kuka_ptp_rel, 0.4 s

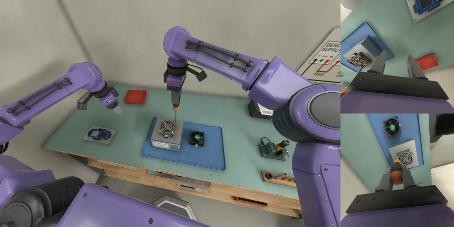R joints 118 -7 77 59 -22 -112 12, 497 102 295, 1 -1 -100, -100 4 -1, 29. L joints 116 90 76 121 -50 -107 31, 430 366 213, 17 -12 -98, 57 82 0, 56. Torso joints 735. Base. Head 16 50. Camera 124 21 647, 62 18 -77, 28 -96 0

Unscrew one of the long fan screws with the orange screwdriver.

R: PTP_REL {A1 -7.98, A2 0.85, A3 11.93, A4 0.75, A5 -7.71, A6 -9.37, A7 -43.12}
R: GRIP(18.5)
L: PTP_REL {A1 -0.04, A2 0.09, A3 -0.04, A4 0.08, A5 -0.11, A6 0.10, A7 -0.05}
